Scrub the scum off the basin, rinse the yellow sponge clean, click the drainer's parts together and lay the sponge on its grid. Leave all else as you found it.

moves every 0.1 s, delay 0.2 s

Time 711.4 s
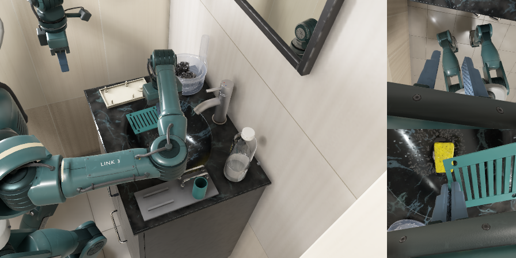C551 R494709435500600500412500452003e502662359 L421671441500600500538500408034e365630485

B500500549
B500500535
B500500519
hold
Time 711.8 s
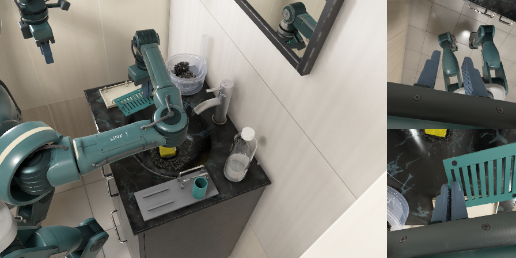C551 R481709454500600500421500438003e502662382 L409672448500600500553500415034e344630481

hold
hold
hold
hold
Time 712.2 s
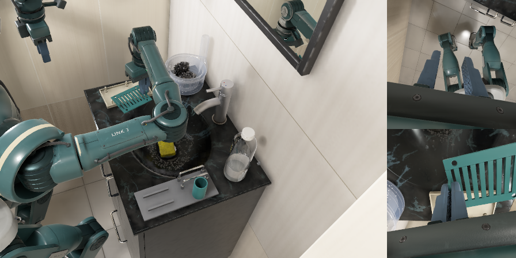C551 R480709456500600500422500437003e501662386 L407672448500600500555500416034e341630480

R494504509500502500500
R487509519500505500500
R481515529500508500500
R478517535500509500500
